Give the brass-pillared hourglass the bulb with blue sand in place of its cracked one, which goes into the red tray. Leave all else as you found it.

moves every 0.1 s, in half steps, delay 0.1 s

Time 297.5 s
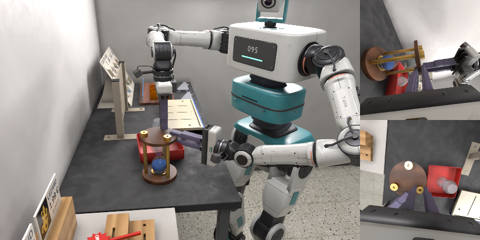C525 R486619493500600500494500600024e477552568 L492622485414499550501400500010e614596419

R500500500500610500500
R500500500500610500500
R500500500500610500500
R500500500500602500511
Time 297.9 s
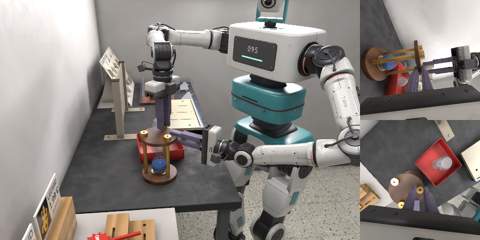C525 R485619493500600500570500571024e477551568 L492622485414499550501400500010e614596419

R500500500500562500500
R500500500500522500500
hold
hold
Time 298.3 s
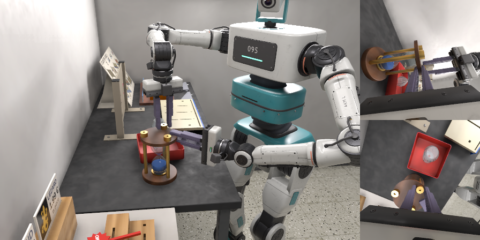C525 R485619493500600500592500539035e477551568 L492622485414499550501400500010e614596419

hold
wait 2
R500500500500454500500
R500500500500406500500e500498498
R500500500500390500500
